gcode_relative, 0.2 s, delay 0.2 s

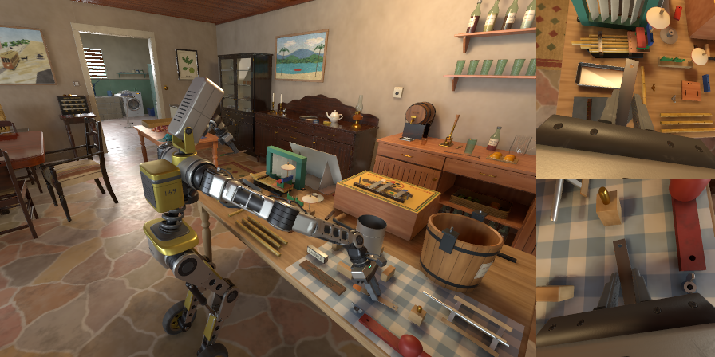R 360 -753 22, 8 -54 -84, -99 -14 0, 23. L 422 180 321, 53 -12 -84, -21 -98 0, 23. Base. Camera -368 -968 729, 62 68 -39, 74 -67 2

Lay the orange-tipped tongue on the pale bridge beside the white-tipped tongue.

T1 G91 G1 X2.4 Y21.4 Z36.7 A0.4 B0.3 C3.4 S0.0
T2 G91 G1 X0.0 Y0.0 Z0.0 A0.0 B0.0 C0.0 S0.1
